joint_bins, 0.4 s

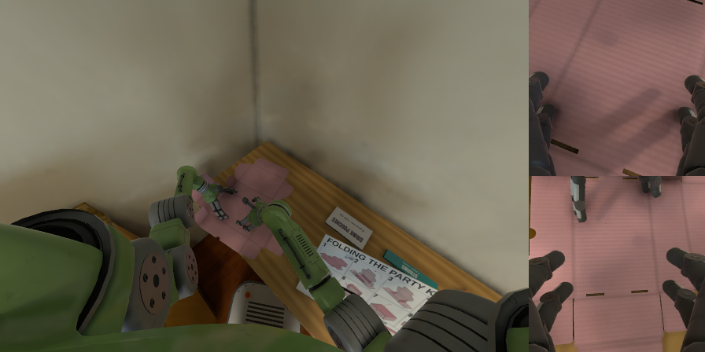R joints -39 -39 74 59 30 -71 79, 415 128 121, 33 47 -82, 90 -41 12, 99, tips 18 -58 147, 18 56 147, -18 57 147, -18 -56 147. L joints 28 15 47 3 67 -107 -4, 490 259 25, -3 -63 -77, -100 4 1, 126, tips 18 74 146, 18 -74 146, -18 -74 147, -18 75 147. Torso joints 801. Base. Camera 102 10 839, 59 10 -80, 16 -99 0

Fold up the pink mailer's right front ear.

129 123 133 131 143 98 79 146 128 135 128 128 118 122 128 117 122 128 138 122 128 128 128 128 128 128 128 255 128 128 128 128 128 128 128 129 128 128 127 128 128 128 128 128
